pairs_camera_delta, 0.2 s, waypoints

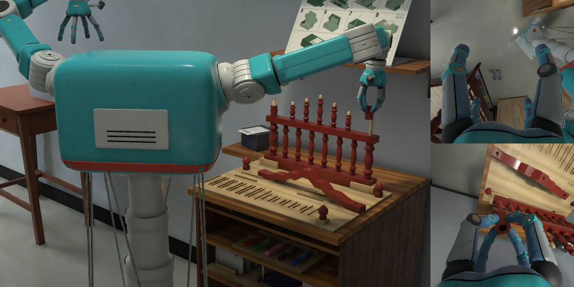R 491 -113 1836, -6 95 31, -37 -31 88, 21, tips 0 -17 122, 17 0 123, 0 18 122, -17 0 122. L -462 -362 1985, 1 96 30, 99 2 -11, 126, tips 0 73 123, 73 0 123, 0 -73 123, -73 0 123. Base. Camera 746, -1 -95 -30

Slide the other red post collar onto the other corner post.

R: position x=+10 y=-20 z=+13 rotation rx=+0.0 ry=+8.1 rz=+2.5 grip=-15 thumb thumb_x=+0 thumb_y=+12 thumb_z=-6 index index_x=-19 index_y=+0 index_z=-10 middle middle_x=+0 middle_y=-19 middle_z=-9 ring ring_x=+19 ring_y=+0 ring_z=-10 | L: position x=+0 y=+0 z=+0 rotation rx=-0.1 ry=+0.0 rz=+0.0 | base forward=+0 left=+0 turn_left=+0.0
